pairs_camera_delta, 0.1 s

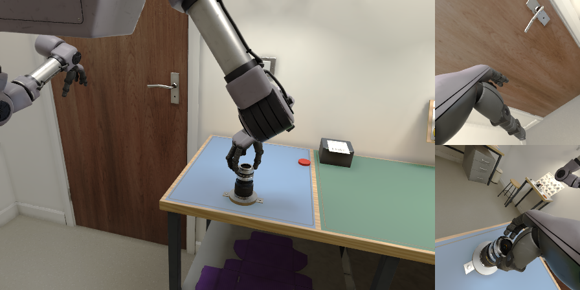R 87 69 927, -4 92 40, -92 12 -36, 51, tips 15 13 125, 23 80 126, 5 80 126, -11 40 66, -27 38 60. L -564 -225 1175, -29 75 59, -23 54 -81, 96, tips 15 12 123, 26 -105 124, 5 -106 125, -16 -106 122, -40 -102 103. Base. Camera 544, 5 -91 -40

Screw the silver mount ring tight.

R: rotation rx=+0.0 ry=+0.5 rz=+0.2 grip=-6 thumb thumb_x=+0 thumb_y=-1 thumb_z=+0 index index_x=-1 index_y=-6 index_z=+0 middle middle_x=+0 middle_y=-6 middle_z=+0 ring ring_x=+0 ring_y=+0 ring_z=-1 little little_x=+0 little_y=+0 little_z=+0 | L: position x=+0 y=+0 z=+0
